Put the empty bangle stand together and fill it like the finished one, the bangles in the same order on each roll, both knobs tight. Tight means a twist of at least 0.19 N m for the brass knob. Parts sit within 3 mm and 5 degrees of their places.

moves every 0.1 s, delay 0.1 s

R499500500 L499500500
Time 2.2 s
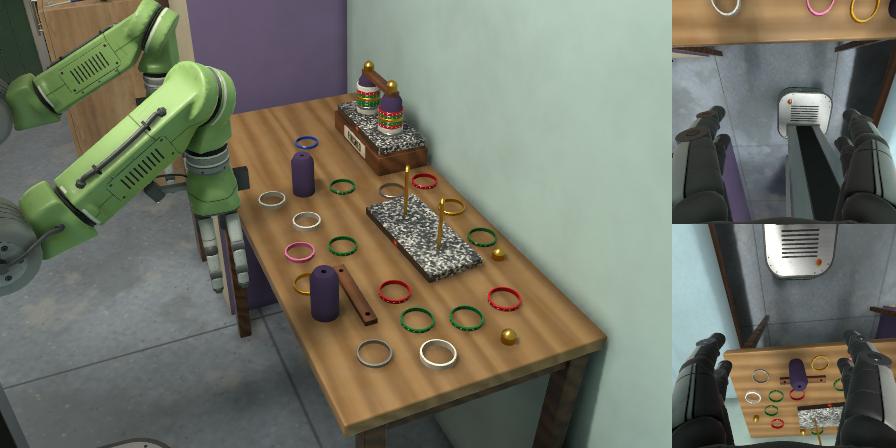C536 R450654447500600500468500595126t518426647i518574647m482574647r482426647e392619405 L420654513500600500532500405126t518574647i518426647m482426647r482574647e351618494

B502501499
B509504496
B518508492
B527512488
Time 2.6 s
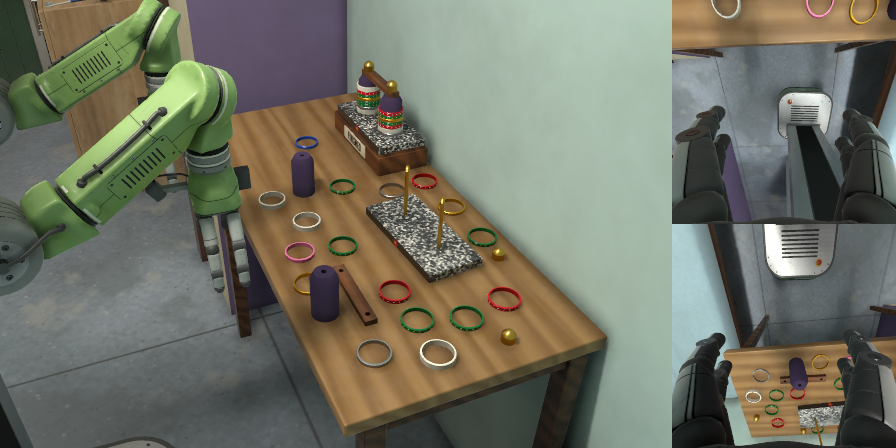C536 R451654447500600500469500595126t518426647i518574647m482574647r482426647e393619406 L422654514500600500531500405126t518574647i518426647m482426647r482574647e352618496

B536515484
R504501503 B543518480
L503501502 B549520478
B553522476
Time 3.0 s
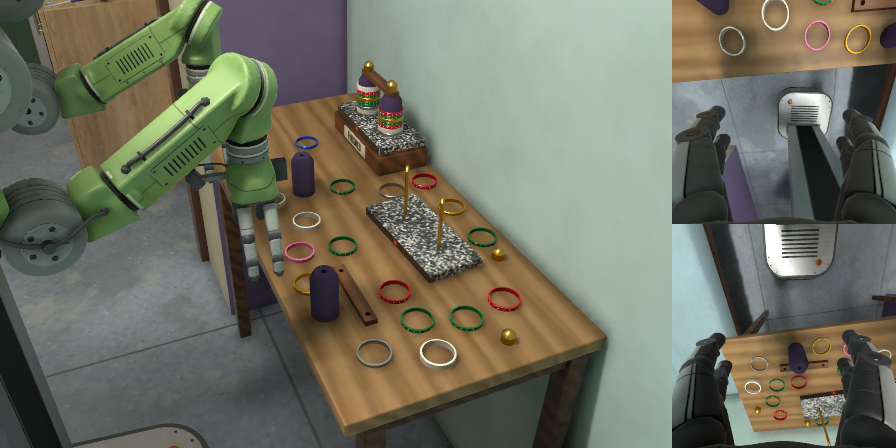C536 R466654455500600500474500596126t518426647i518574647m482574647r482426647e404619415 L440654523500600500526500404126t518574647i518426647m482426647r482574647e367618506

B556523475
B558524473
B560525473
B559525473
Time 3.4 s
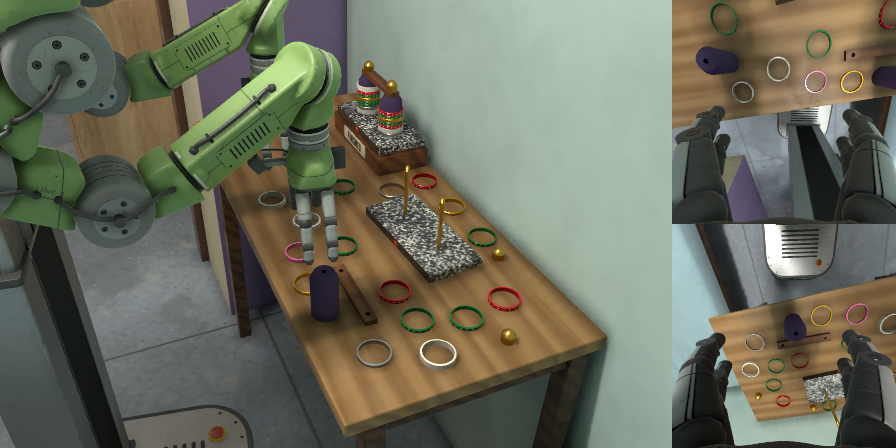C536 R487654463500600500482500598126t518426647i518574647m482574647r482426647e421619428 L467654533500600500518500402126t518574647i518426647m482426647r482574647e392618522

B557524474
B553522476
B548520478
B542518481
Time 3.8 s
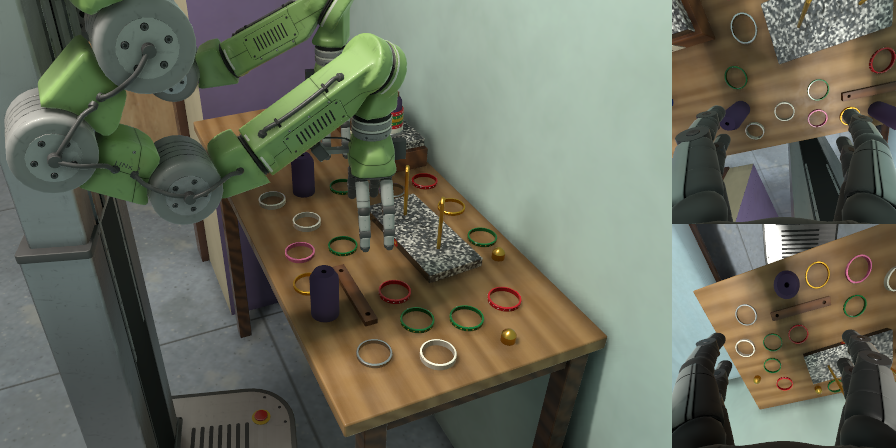C536 R510655471499600500489500599126t518426647i518574647m482574647r482426647e441619441 L494655542500600500511500401126t518574647i518426647m482426647r482574647e419618537

B535515484
B527511487
B519508491
B510505496
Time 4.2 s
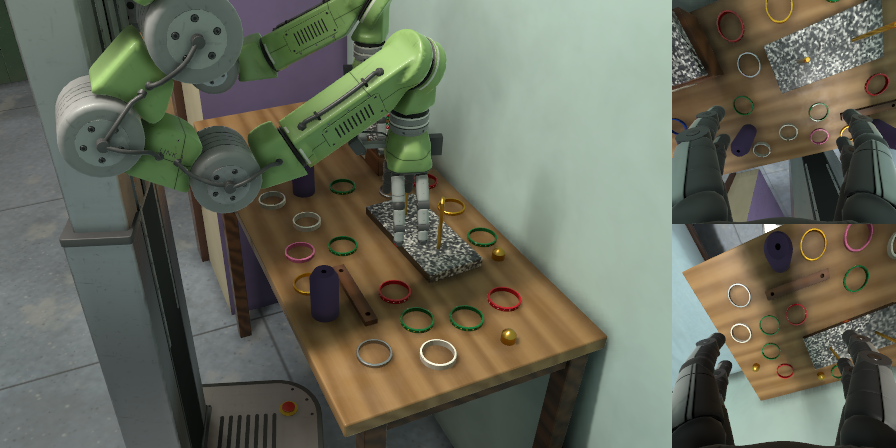C536 R522654474499600500494500600126t518426647i518574647m482574647r482426647e453619448 L510654545500600500506500400126t518574647i518426647m482426647r482574647e436618545

hold
hold
hold
hold
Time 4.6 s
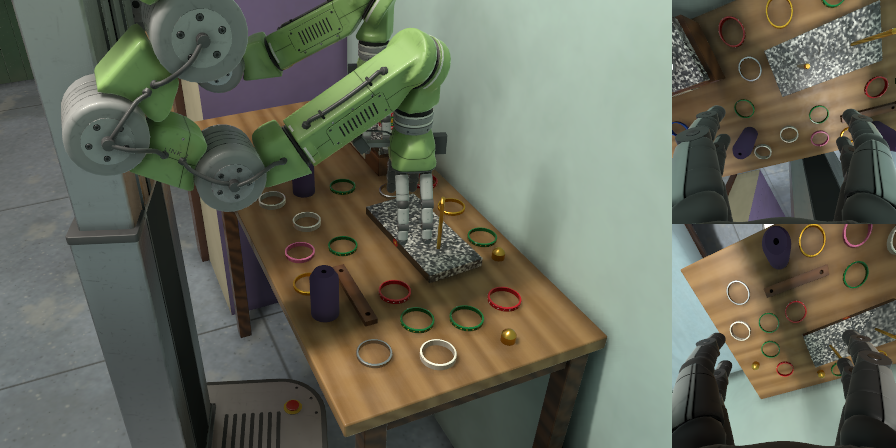C536 R523654474500600500494500600126t518426647i518574647m482574647r482426647e455619449 L511654546500600500506500400126t518574647i518426647m482426647r482574647e439618546

hold
hold
hold
hold
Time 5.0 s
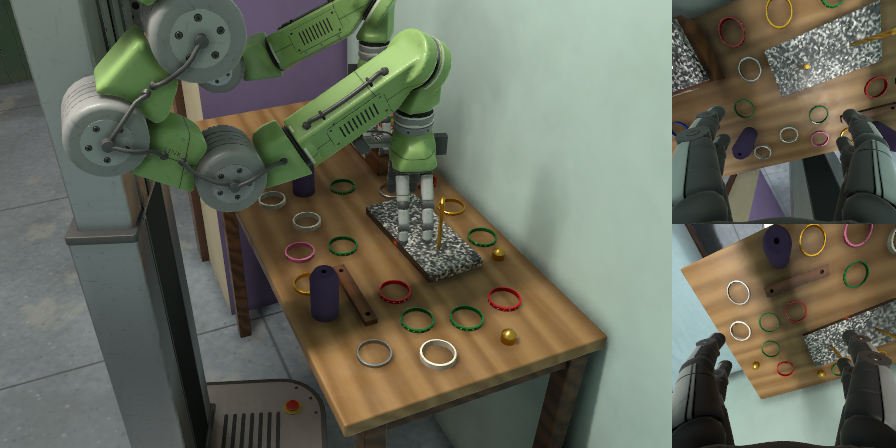C536 R523654474500600500494500600126t518426647i518574647m482574647r482426647e456619449 L512654546500600500506500400126t518574647i518426647m482426647r482574647e439618546

hold
R486506498t500503500i500498500m500498500r500502500
R474514497t500508500i500492500m500492500r500508500
R466519497t500512500i500488500m500488500r500512500
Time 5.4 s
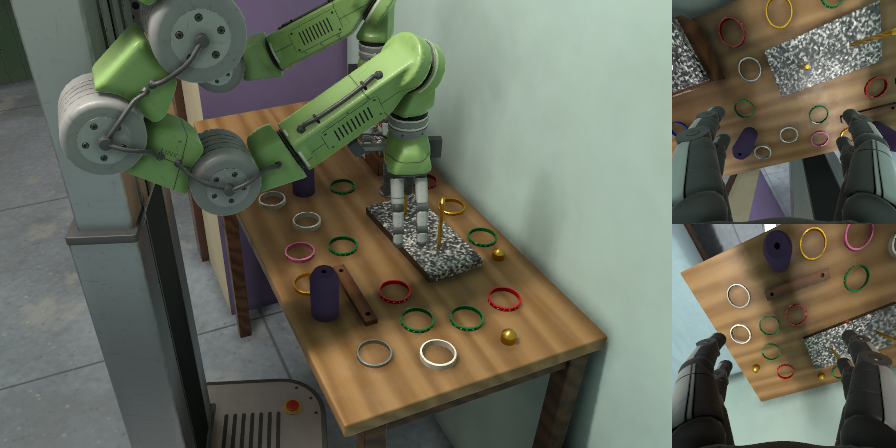C536 R519656473500600500494500600126t518428647i518572647m482572647r482428647e454620448 L512654546500600500506500400126t518574647i518426647m482426647r482574647e439618546

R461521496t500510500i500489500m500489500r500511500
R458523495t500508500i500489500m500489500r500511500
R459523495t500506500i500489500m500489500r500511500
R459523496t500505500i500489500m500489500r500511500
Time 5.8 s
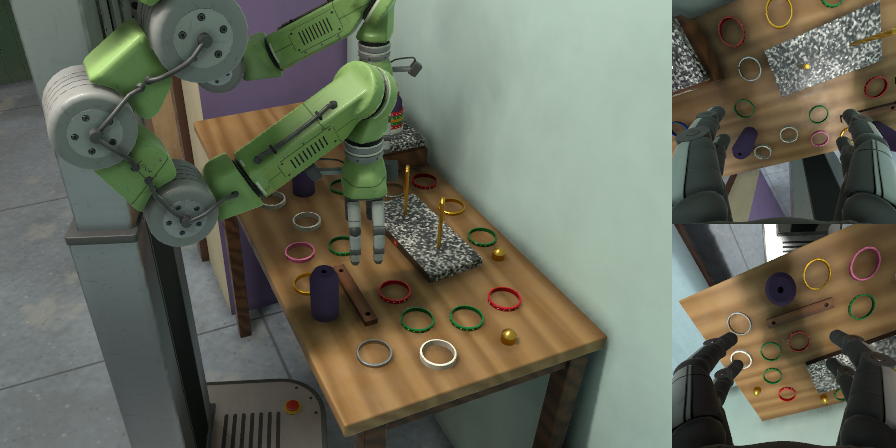C536 R502666471500600500494500600100t518441647i518558647m482558647r482442647e439629442 L511654546500600500506500400126t518574647i518426647m482426647r482574647e439618546

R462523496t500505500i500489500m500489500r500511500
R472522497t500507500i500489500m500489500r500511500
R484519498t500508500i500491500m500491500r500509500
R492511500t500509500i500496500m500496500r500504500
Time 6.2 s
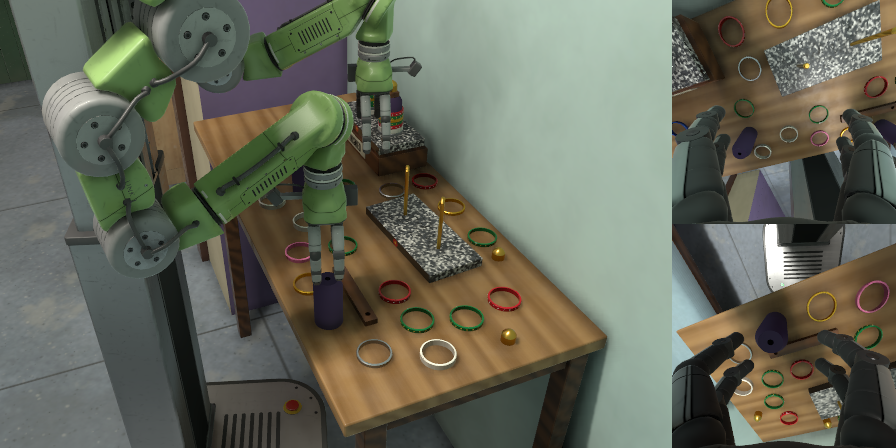C536 R488676469500600500494500600079t518449647i518544647m482544647r482456647e426635432 L511654546500600500506500400126t518574647i518426647m482426647r482574647e439618546

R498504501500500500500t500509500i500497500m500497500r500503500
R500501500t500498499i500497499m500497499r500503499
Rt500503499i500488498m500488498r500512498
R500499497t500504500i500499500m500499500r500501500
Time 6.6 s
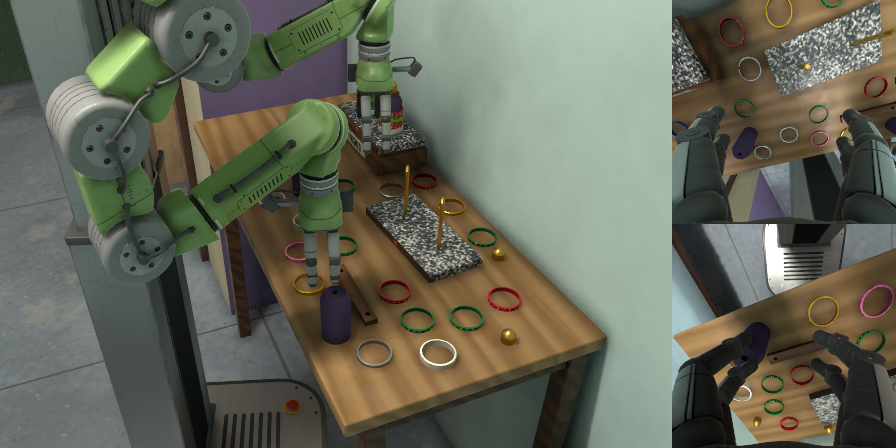C536 R487678469500600500494500600069t518455647i518539647m482539647r482461647e424636430 L511654546500600500506500400126t518574647i518426647m482426647r482574647e439618546

R505498485t500508500i500494500m500494500r500506500
R510498473t500502500i500505501m500505501r500495501
R511500470i500504500m500504500r500496500
R510502473t500499500r500495500
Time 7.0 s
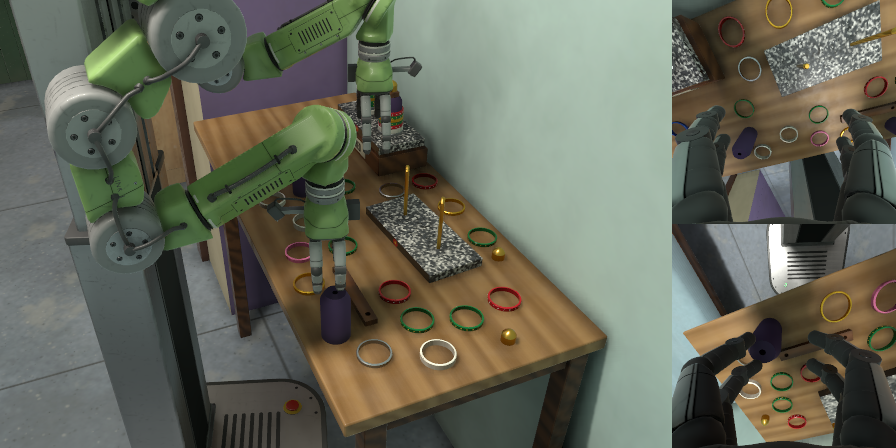C536 R490677462500600501494499600059t518461646i518536647m482536647r482464647e421635435 L511654546500600500506500400126t518574647i518426647m482426647r482574647e439618546

R506502484
hold
hold
hold
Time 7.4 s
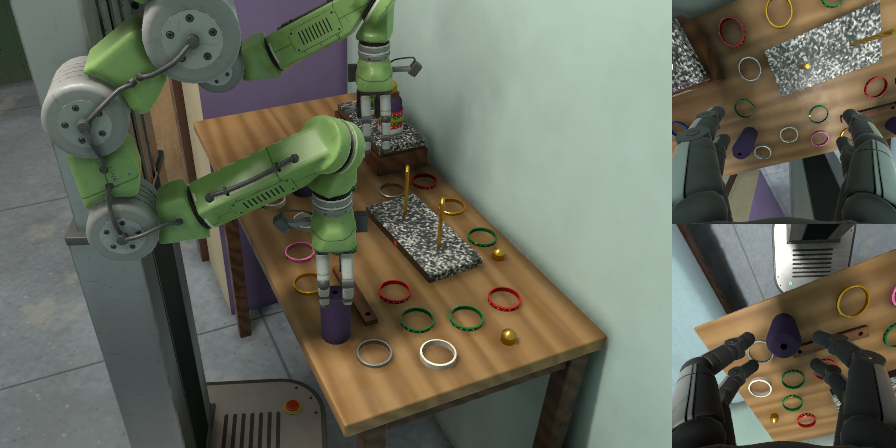C536 R493678456500600500494500600064t518460646i518540646m482540646r482460646e420634441 L511654546500600500506500400126t518574647i518426647m482426647r482574647e439618546

R500513499t500506500i500494500m500494500r500506500
R501526500t500511500i500489500m500489500r500511500e497506500
R501525500t500512500i500488500m500488500r500512500
R500516500t500512500i500488500m500488500r500512500
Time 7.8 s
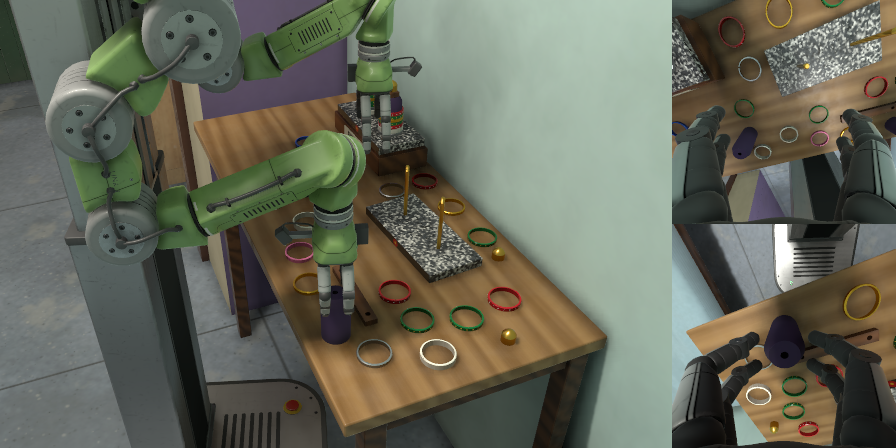C536 R493685456500600500494500600049t518468647i518533647m482533647r482467647e419636441 L511654546500600500506500400126t518574647i518426647m482426647r482574647e439618546

R500508500t500502500i500497500m500497500r500503500
Rt500506498i500490497m500490497r500510497
R499500500t500510496i500484495m500485495r500515495
Rt500510497
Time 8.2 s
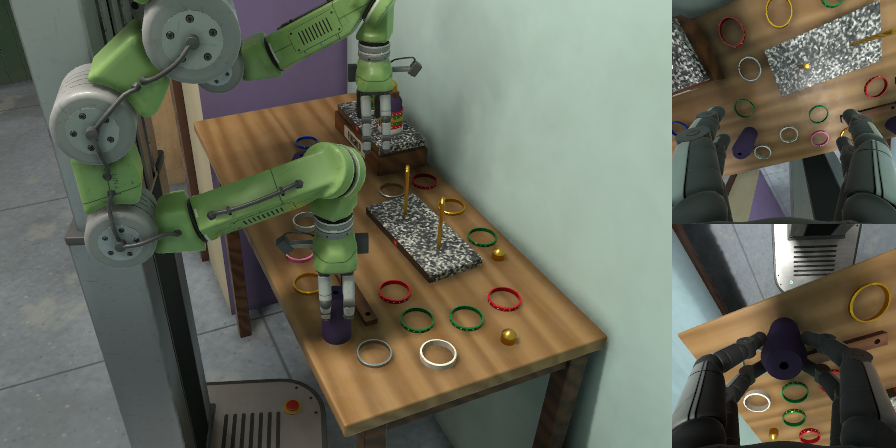C536 R493688456500600500494500600035t518474646i518525646m482525646r482475646e418637441 L511654546500600500506500400126t518574647i518426647m482426647r482574647e439618546

Ri500487496
hold
R500497500
R500485500
R501471501
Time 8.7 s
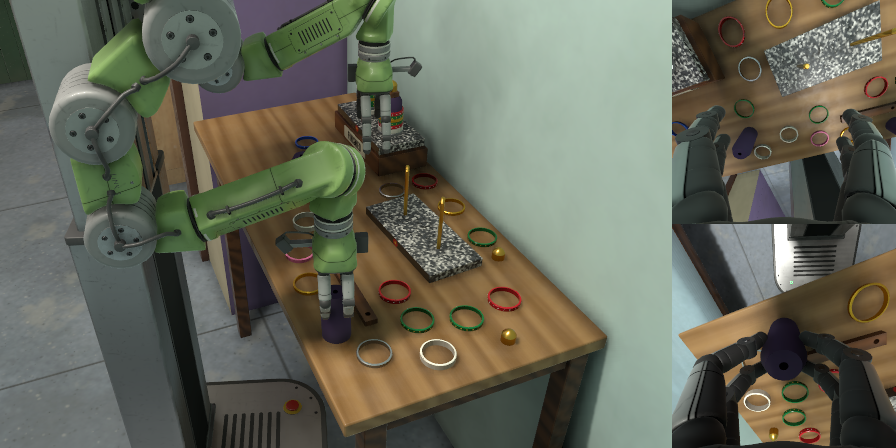C536 R493687456500600500494500600033t519475646i518525646m482524645r482476645e418637440 L511654546500600500506500400126t518574647i518426647m482426647r482574647e439618546

R508464508
R516464517t500510497i500485496m500485496r500515496
R524471526t500512497i500483495m500483495r500517495
R531479532t500514496i500480494m500481494r500520494
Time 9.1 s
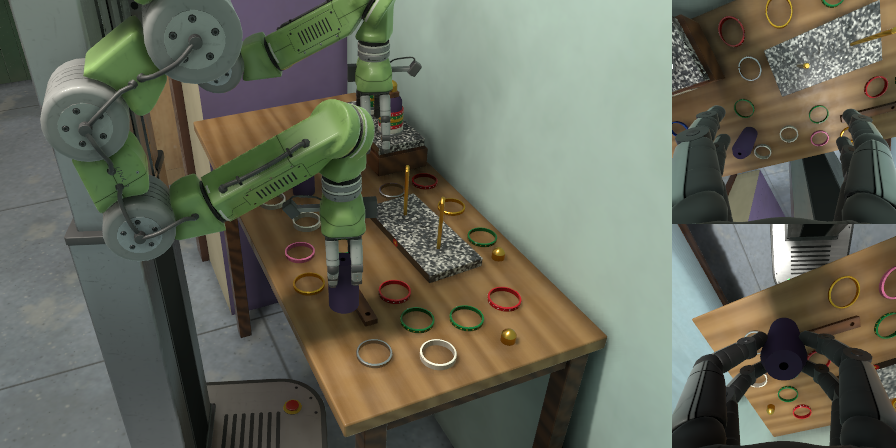C536 R498672461501600500494500600033t519475646i518524646m482524645r482476646e425633440 L511654546500600500506500400126t518574647i518426647m482426647r482574647e439618546

R534482534
R533482534i500480493
R532482534r500519493
R532482533
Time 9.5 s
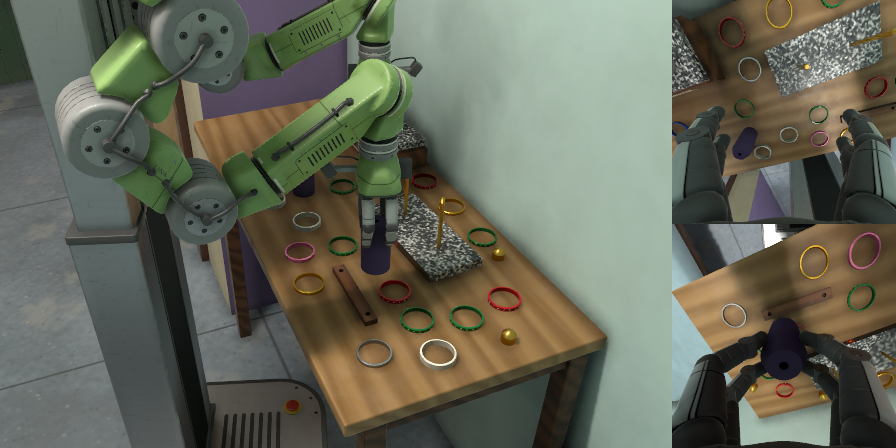C536 R512664476500600499494501600032t519476646i518524646m482524645r482476646e445630444 L512654546500600500506500400126t518574647i518426647m482426647r482574647e439618546

R532482533
R532482533e536481521 Le500501500
R532482533
R533483533
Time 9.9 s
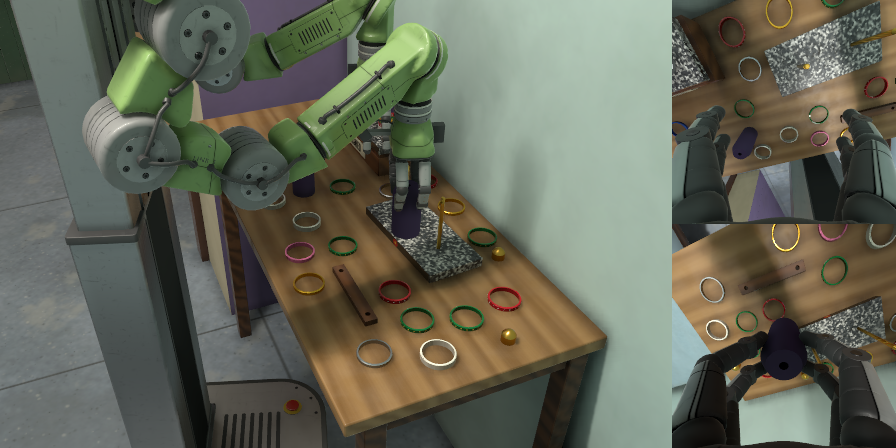C536 R526656491500600499494501600032t519476646i518524646m482524645r482476646e462622454 L512654546500600500506500400126t518574647i518426647m482426647r482574647e439618546

R533485533
R532486532
R525494525
R517503517
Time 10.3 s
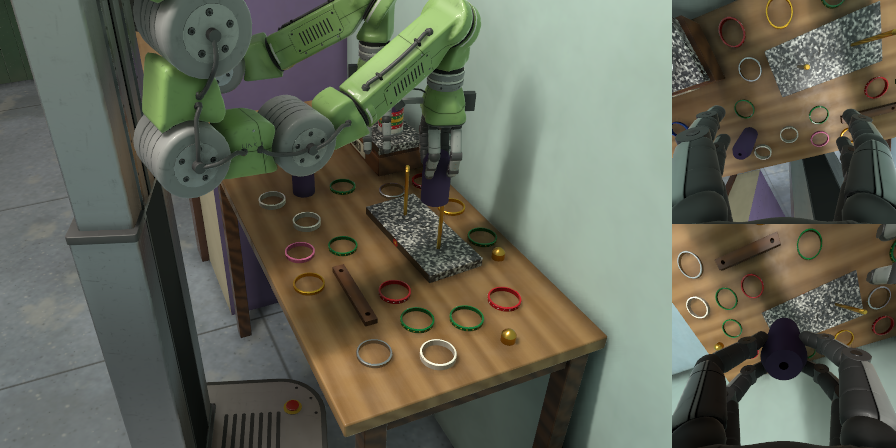C536 R540650506499600499494501600032t519476646i518524646m482524645r482476646e478615465 L512654546500600500506500400126t518574647i518426647m482426647r482574647e439618546

R508504508
hold
R499500498
hold
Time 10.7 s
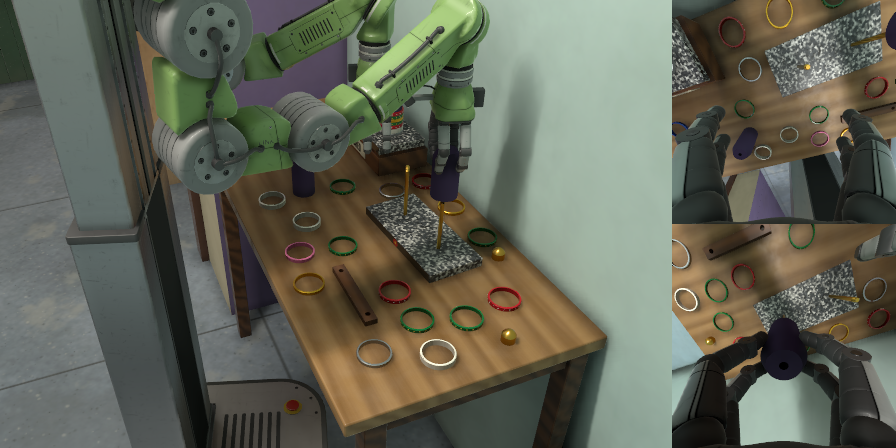C536 R543652509500600500494500600032t519476646i518524646m482524645r482476646e483616469 L512654546500600500506500400126t518574647i518426647m482426647r482574647e439618546

hold
R499501499
R498502499
R498502499
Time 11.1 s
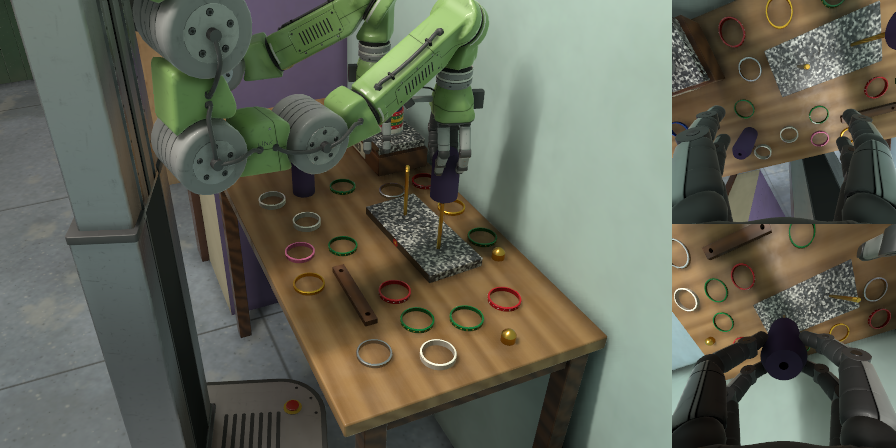C536 R543652509500600500494500600032t519476646i518524646m482524645r482476646e483617469 L512654546500600500506500400126t518574647i518426647m482426647r482574647e439618546

R498503499e500500499
R499503499e499499499
R499504499e500500499
R499504500e500500499
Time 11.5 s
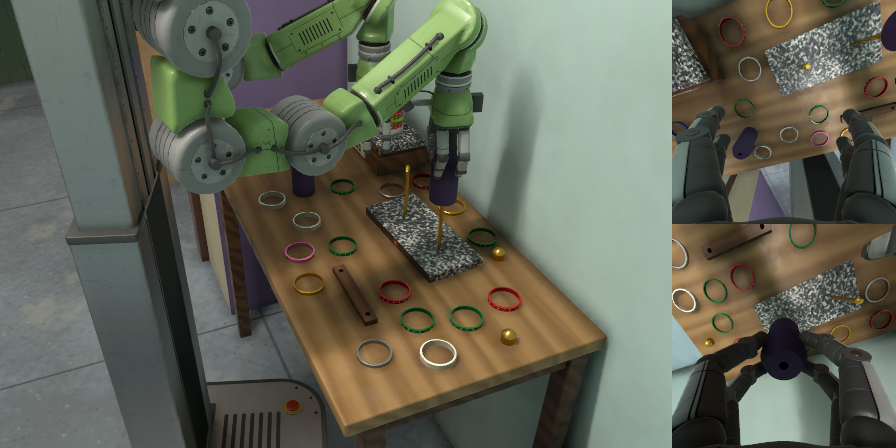C536 R543654509500600500494500600032t519476646i518524646m482524645r482476646e482617468 L511654546500600500506500400126t518574647i518426647m482426647r482574647e439618546

R499504500e500500499
R499503499e500500499
R499503499e499500499
R499503499e499499499 Le500501500
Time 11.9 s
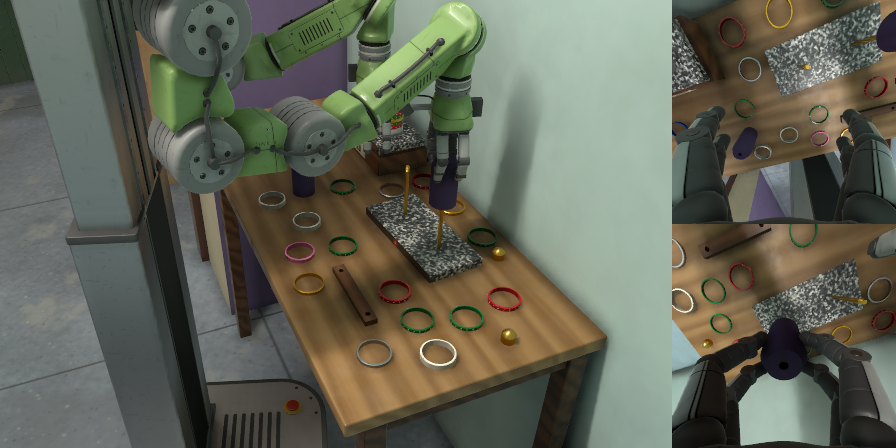C536 R543656509500600500494500600032t519476646i518524646m482524645r482476646e482617468 L512654546500600500506500400126t518574647i518426647m482426647r482574647e439618546

R499504500e499499499 Le501502500
hold
hold
R499499499t499513495i501480493m501481494r501519493
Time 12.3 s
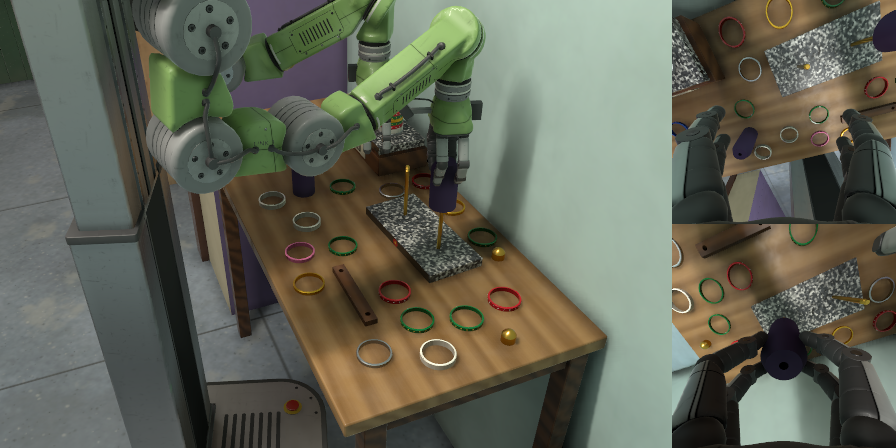C536 R543657509500600500494500600032t519476646i518524646m482524645r482476646e482617468 L512654546500600500506500400126t518574647i518426647m482426647r482574647e439619546

Ri501480493m501481494r501519493
Ri501480493m501481494r501519493
Ri501480493m501481494r501519494
R498499499i501480493m501481494r501519494
Ri501480493m501481494r501519494
Ri501480493m501481493r501519493
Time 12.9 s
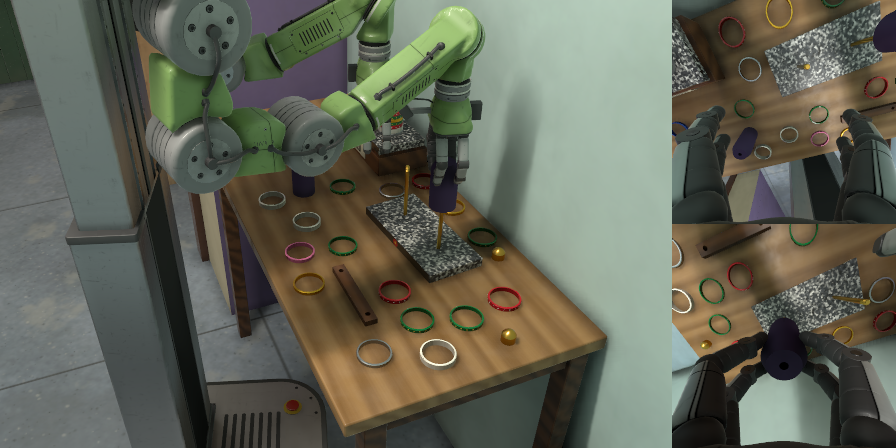C536 R543657509500600500494500600032t519476646i518524646m482524646r482477646e481617468 L512654546500600500506500400126t518574647i518426647m482426647r482574647e439619546

R499499499i501480493m501481493r501519493
Ri501480493m501481494r501519494
Ri501480493m501481494r501519494
R499505499i501480493m501481494r501519494
R499517499i501480493m501481494r501519493
R499527499i502480493m502481494r502519493
R499534499i502480493m502481494r502519493
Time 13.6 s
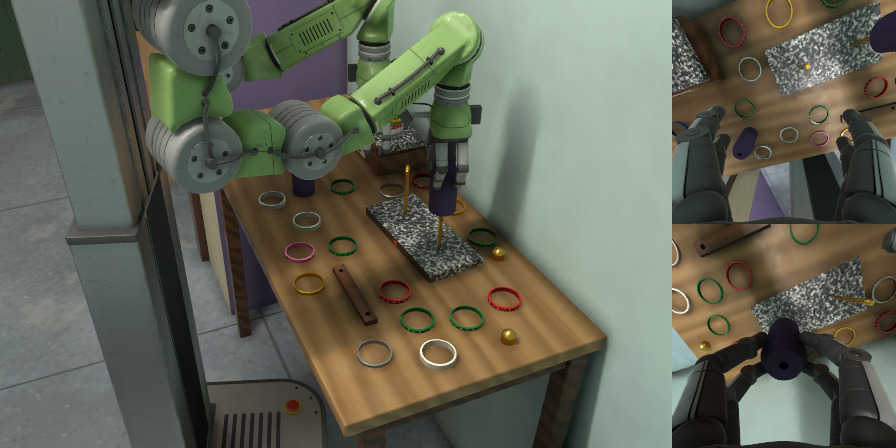C536 R543661509500600500494500600033t519476646i518524646m482524646r482477646e481619467 L512654546500600500506500400126t518574647i518426647m482426647r482574647e439619546

R498536499i502480493m502481494r502519494
R498536499i502480493m502481494r502519494
R498531499t499513496i502480493m502481494r502518494
R498522499i502480493m502481494r502519494
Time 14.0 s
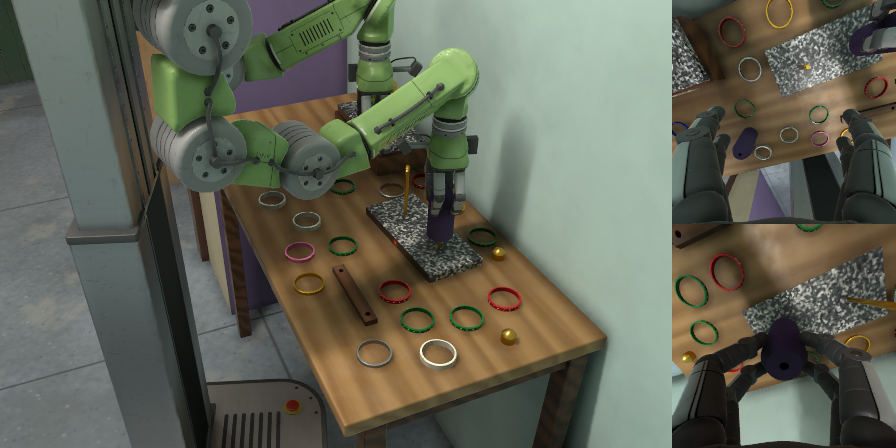C536 R543676509500600500494500600032t519476645i518524646m482524646r482477646e480627467 L512654546500600500506500400126t518574647i518426647m482426647r482574647e439619546

R498512499i502480493m502481494r502519494
R498505499i502480493m502481494r502519494
Ri502480493m502481494r502519494
Ri502480493m502481494r502519494
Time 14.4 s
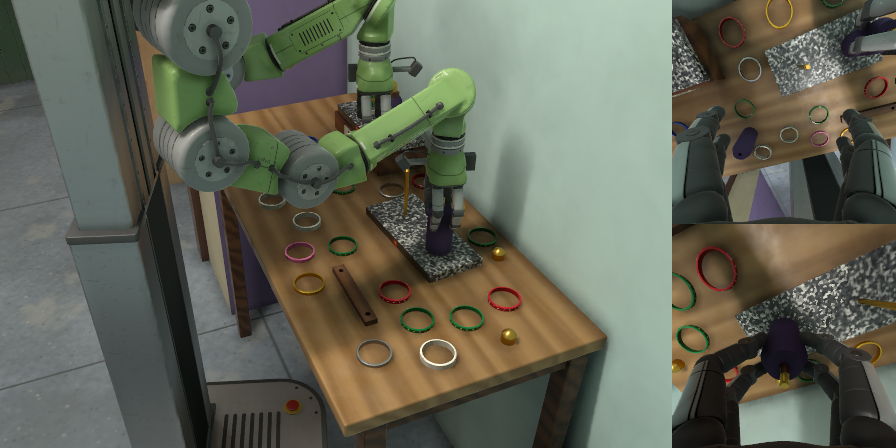C536 R543683509500600500494500600032t518476646i518524646m482524646r482477646e479630466 L512654546500600500506500400126t518574647i518426647m482426647r482574647e439619546

Ri502480493m502481494r502519494
Rt500507498i501490497m501490497r501510497 L499500498500493500500t500494500i500506500m500506500r500494500
R498499499t500499500i500499500m500499500r500501500 L500501497500481500500t500489500i500511500m500511500r500489500
R498498499i500501500m500501500r500499500 L501502496500473500500t500489500i500512500m500512500r500488500
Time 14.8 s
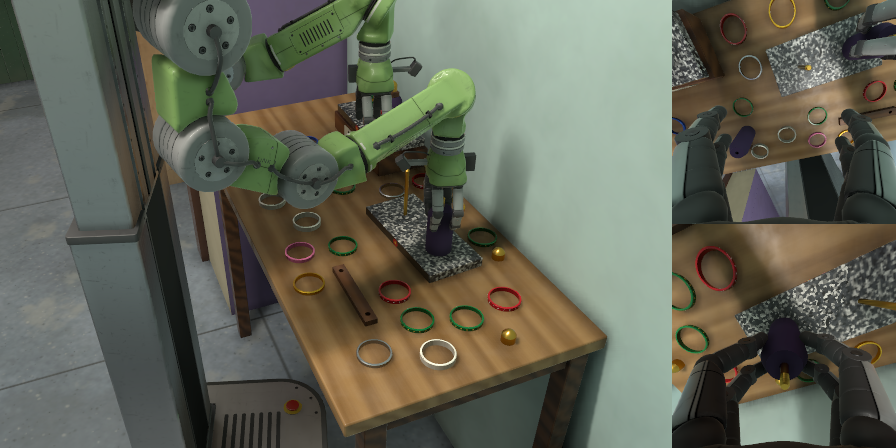C536 R543683509500600500494500600033t518476646i518525646m482525646r482476646e479630466 L512655545500600500514500401124t518570647i518430647m482430647r482570647e440619546

R498497499t500498500i500501500m500501500r500498500 L501503496500471500500t500491500i500511500m500511500r500489500
R498488499t500498500i500501500m500501500r500498500 L501502496500471500500t500493500i500511500m500511500r500489500
R499472499t500497500i500502500m500502500r500498500 L500502495500470500500t500495500i500511500m500511500r500489500
R497463493500503500500t500492500i500509500m500508500r500490500 L500502495500470500500t500495500i500511500m500511500r500489500
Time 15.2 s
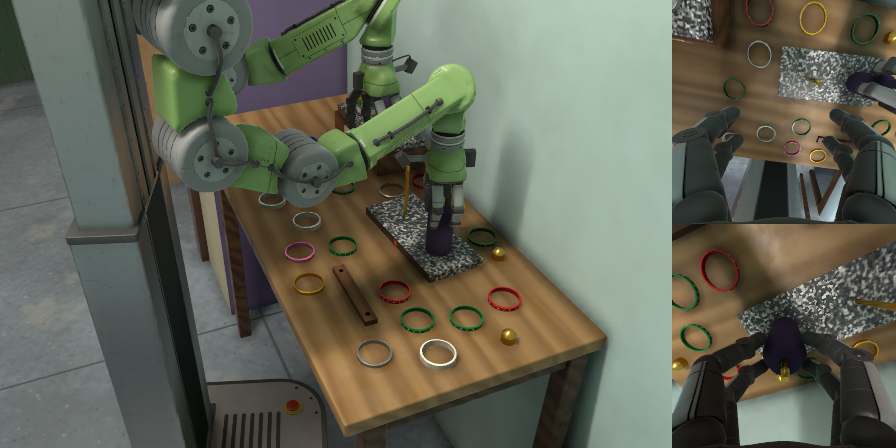C536 R543679509500600500494500600038t518473646i518527646m482528646r482473646e479630466 L513656544500600500556500417097t518558647i518444647m482444647r482556647e441621546

R492463482500507500500t500487500i500514500m500514500r500485500 L501502496500471500500t500494500i500511500m500511500r500489500
R487473470500509500500 L501502496500471500500t500492500i500511500m500511500r500489500
R483489457500511501500t500493500r500493500 L501503496501470500500t500491500i500505500m500505500r500495500
R480502450500511501500 L501502495501470500500t500491500i500504500m500504500r500496500
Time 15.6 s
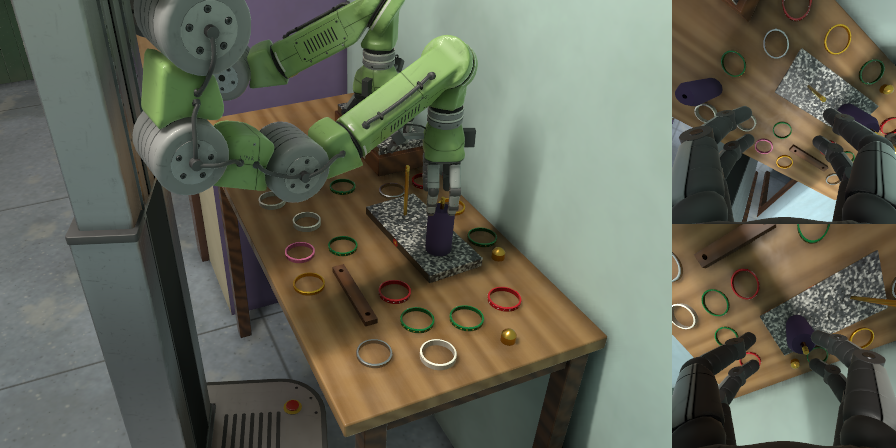C536 R539666499501600501505499600063t518461646i518540646m482540646r482460646e476625462 L513657543499600500586500450076t518550647i518457647m482457647r482543647e442622546

R479507448499511501500 L501502495500471500500t500492500
R479508449499511501500t500499501 L501503496500471500500t500500499i500508499m500508499r500492499
R479508450499511500500 L501503497500470499500t500500499i500501500m500501500r500499500
R481507455499510500500 L501502497500470499500t500497500i500503500m500503500r500497500
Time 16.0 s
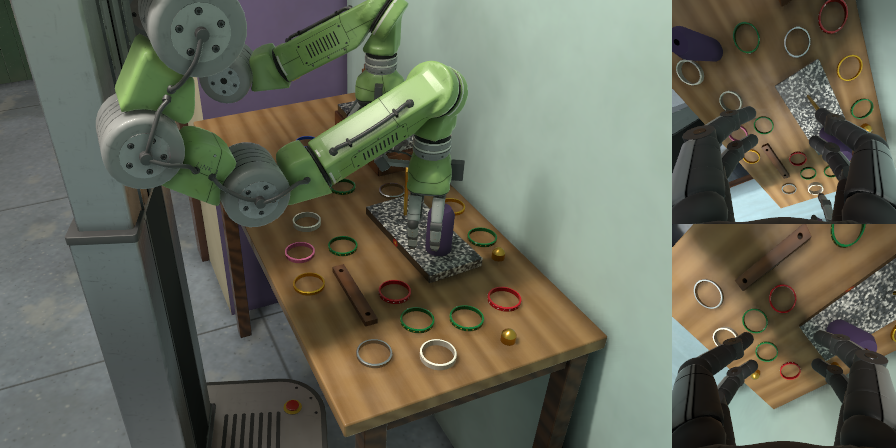C536 R531668477501600501521499598066t518459646i518541646m482541646r482459646e463628452 L514659541499600500600501493065t518543646i518462646m482462646r482538646e443623546

R484506463499508501500 L500502496500470500500t500496500i500497500m500497500r500503500
R489505476499505501500 L501502496500471500500
R495503489 L501503497500471500500
L501503497500470500500
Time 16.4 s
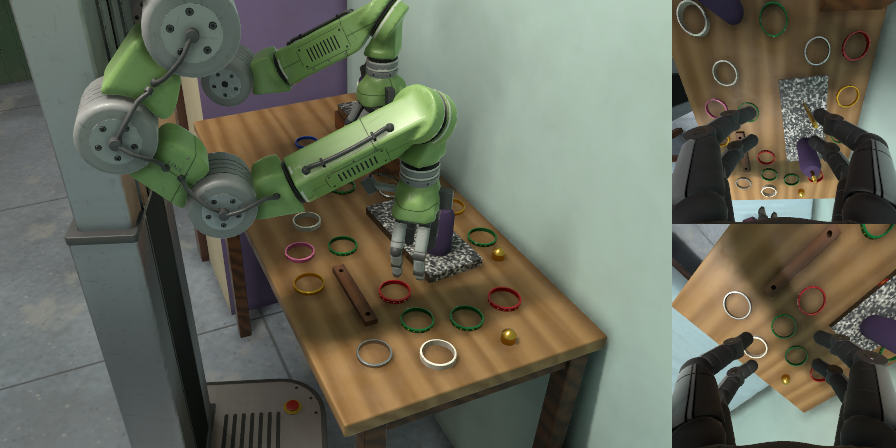C536 R525670463500600501531499595067t518458647i518541646m482541646r482459646e453629448 L515660539500600500593500538063t518540646i518460647m482460647r482540647e444625546

L502502497500470500500
L501501497500477500500
hold
L499500500500498500500
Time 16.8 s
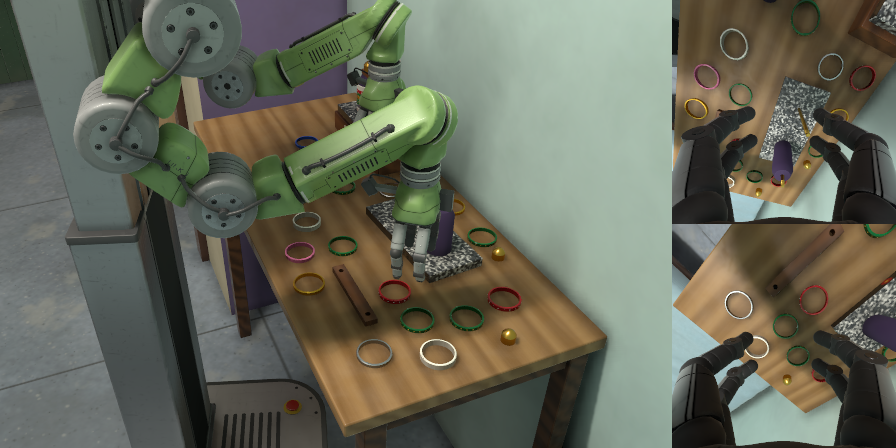C536 R525671463500600500531500595067t518458647i518541646m482541646r482459646e453629448 L516661538500600500572500569064t518540646i518460646m482460646r482540646e445626546

L499500500
hold
B497503504
B490513514
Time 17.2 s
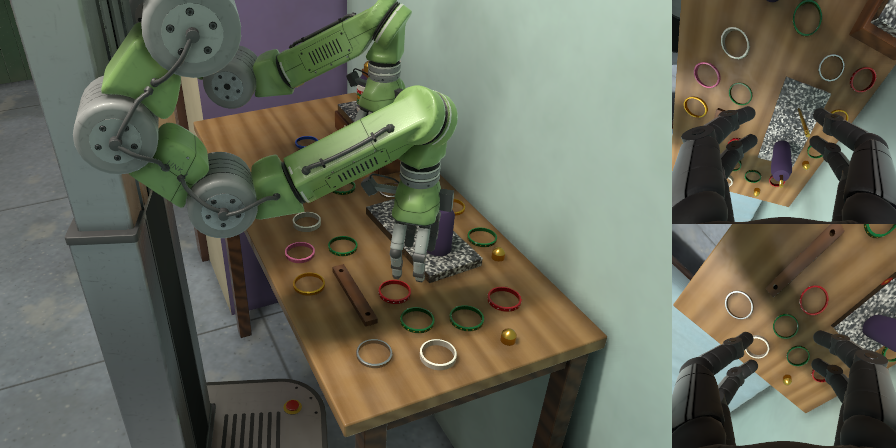C536 R525671463500600500531500595067t518458647i518541646m482541646r482459646e453629448 L516661538500600500572500569064t518540646i518460646m482460646r482540646e445626546

B481525528
B473534538
B470538542
B472535538
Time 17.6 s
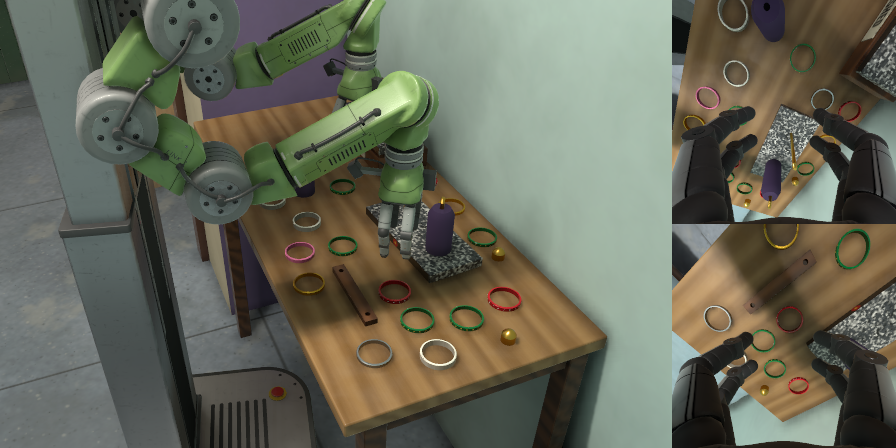C536 R518671483500600500522500598067t518458647i518541646m482541646r482459646e448629458 L502661556499600500565500576064t518540646i518460646m482460646r482540646e432626556

B479527529
B489513515
hold
hold
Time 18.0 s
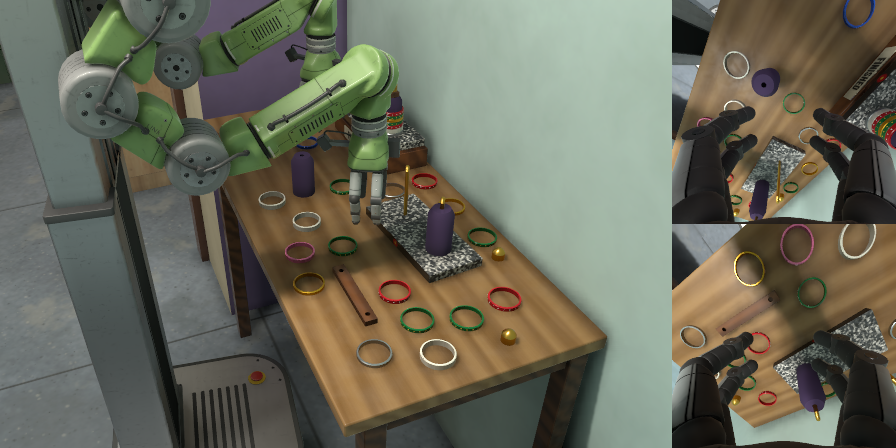C536 R508670500501600499515500599067t518458647i518541646m482541646r482459646e441629472 L486661572501600499560500580064t518540646i518460646m482460646r482540646e417626567

hold
R499499503
hold
hold
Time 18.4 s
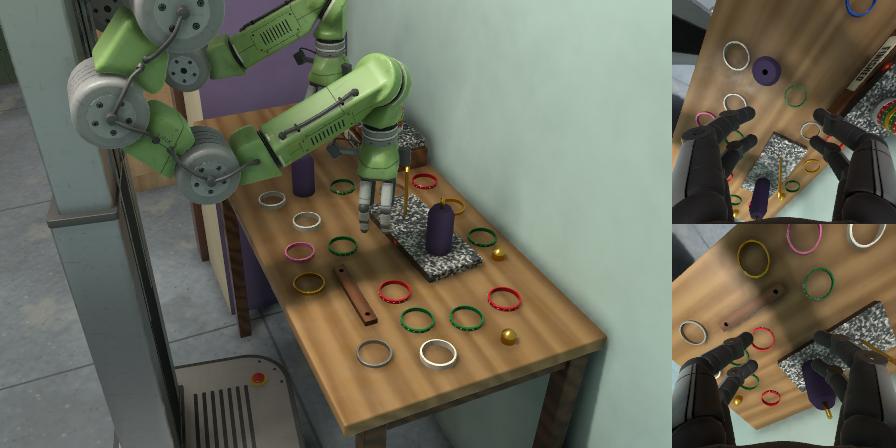C536 R512671497500600501515500599067t518458647i518541646m482541646r482459646e442629471 L490661569499600500560500580064t518540646i518460646m482460646r482540646e418626567

hold
hold
hold
R512505488 L491509498
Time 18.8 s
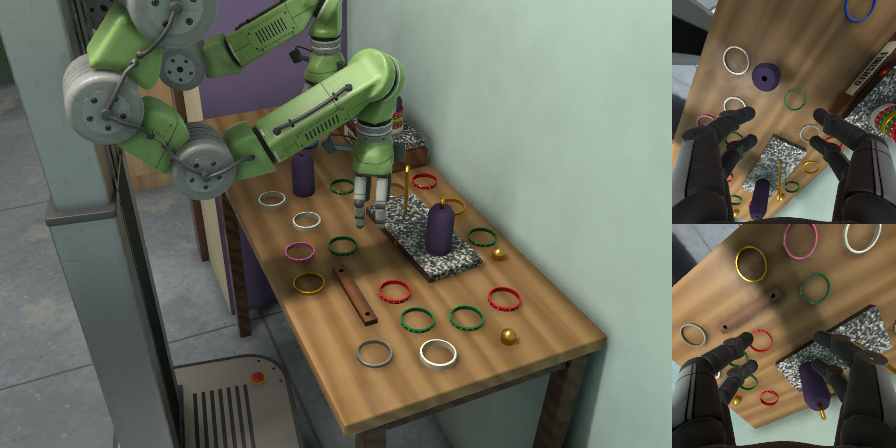C536 R510670499500600500515500599067t518458647i518541646m482541646r482459646e442629471 L489661571500600500560500580064t518540646i518460646m482460646r482540646e417626567

R521510478 L479519500e475508499
R525513470e508502501 L470527501e466510499
R524515465 L468529501
R514518460 L476527500
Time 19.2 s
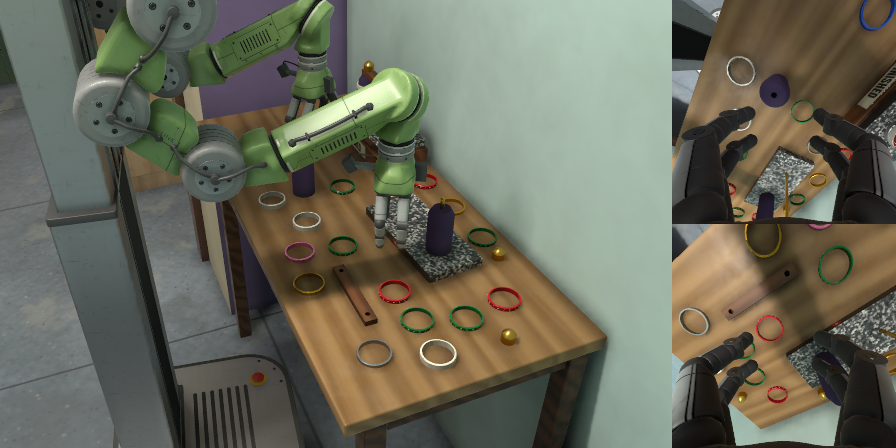C536 R520676488500600501515500599067t518458647i518541646m482541646r482459646e446630472 L480670570500600500560500580064t518540646i518460646m482460646r482540646e408629566

R502521456 L487522499
R492522454 L494513499
R486521454
R483521456499500500500
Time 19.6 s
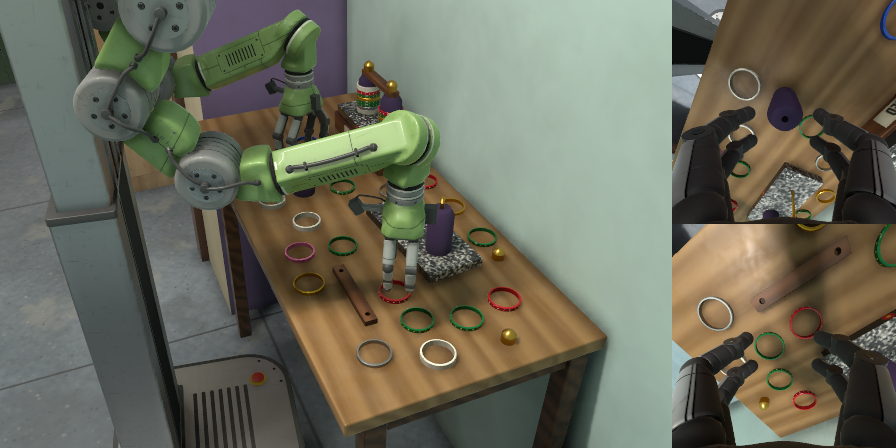C536 R520685469500600501515499599067t518458647i518541646m482541646r482459646e445633471 L474678570500600500560500580064t518540646i518460646m482460646r482540646e400634566

R482521457
R481520458
R481520460
R485521470
